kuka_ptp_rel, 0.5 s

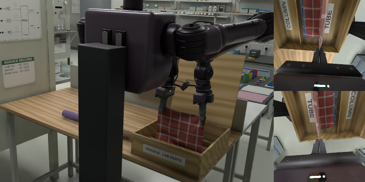R joints 105 36 -125 118 -66 -2 78, 389 -173 1075, 0 -9 -100, 100 0 -1, 2. L joints 102 8 -122 105 -64 5 94, 388 38 1063, 0 12 -99, -100 0 0, 2. Torso joints 943. Base. Camera -807 -627 1544, 79 54 -28, 58 -82 4

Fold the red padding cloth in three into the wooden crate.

R: PTP_REL {A1 -1.17, A2 -2.41, A3 0.38, A4 -6.73, A5 -0.22, A6 4.00, A7 -4.63}
R: GRIP(0.0)
L: PTP_REL {A1 -1.07, A2 -0.25, A3 -0.64, A4 -6.02, A5 0.25, A6 3.88, A7 -4.67}
L: GRIP(0.0)
